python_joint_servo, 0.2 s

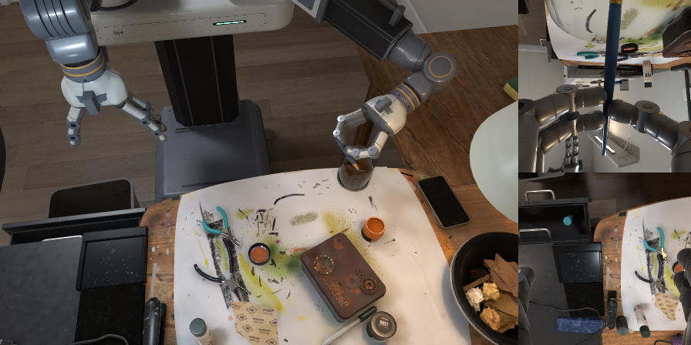R joints -7 108 144 0 -108 -83, 585 -103 274, 0 0 -100, 0 100 0, 126, tips 0 -75 146, 12 74 147, -12 74 147. L joints 39 80 147 60 -99 157, 569 321 138, 34 -82 -46, 94 34 9, 1, tips 0 12 129, 12 -7 131, -12 -6 131. Torso joints 599. Camera 1054 93 806, -56 6 -83, 13 99 -1
right.servo_j([-0.124, 1.879, 0.144, 0.000, -1.879, -1.446])
right.gripper.move(0.126)
right.move_thumb(0.000, -0.075, 0.146)
right.move_index(0.012, 0.074, 0.147)
right.move_middle(-0.012, 0.074, 0.147)
left.servo_j([0.680, 1.397, 0.147, 1.048, -1.736, 2.747])
left.gripper.move(0.001)
left.move_thumb(0.000, 0.012, 0.129)
left.move_index(0.012, -0.007, 0.131)
left.move_middle(-0.012, -0.006, 0.131)
torso.move(0.599)

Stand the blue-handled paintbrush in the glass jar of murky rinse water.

left.servo_j([0.683, 1.373, 0.151, 1.040, -1.724, 2.723])
left.gripper.move(0.000)
left.move_thumb(0.000, 0.007, 0.127)
left.move_index(0.012, -0.002, 0.129)
left.move_middle(-0.012, -0.002, 0.128)
